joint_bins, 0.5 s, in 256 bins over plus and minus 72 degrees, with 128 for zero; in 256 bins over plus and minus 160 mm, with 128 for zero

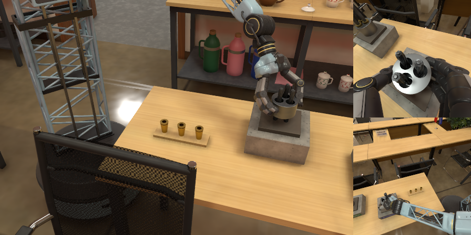R joints -68 90 -63 71 61 21 132, 893 451 158, 69 -13 -71, -37 -91 -20, 79, tips 0 -50 176, 30 39 178, 0 52 178, -30 45 178. Torso joints 730. Camera 1477 -340 822, -67 42 -61, 54 84 -1

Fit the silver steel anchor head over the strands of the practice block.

128 129 128 127 128 128 129 107 128 128 128 128 128 128 128 128 128 128 147 130 128
